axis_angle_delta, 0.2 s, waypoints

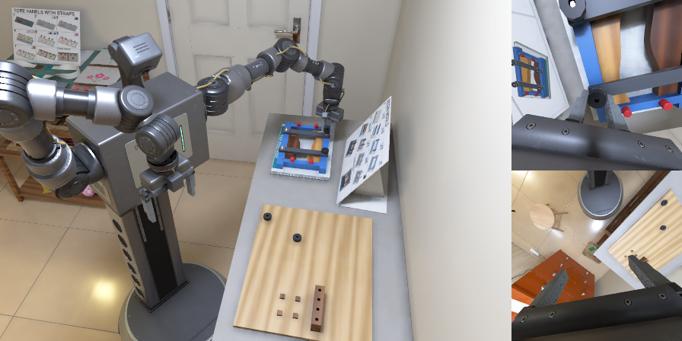R 364 -130 494, 0 0 -100, 0 100 0, 110. L 155 820 87, 0 0 -100, -99 -13 0, 31. Base. Camera 1041 -512 1282, -52 52 -67, 71 70 -1

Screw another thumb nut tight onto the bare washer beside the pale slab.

right position: 0.0 0.0 0.0
left position: 0.0 0.0 -0.1; rotation: 0.82 -0.53 0.20 0.1; gripper: 1.8
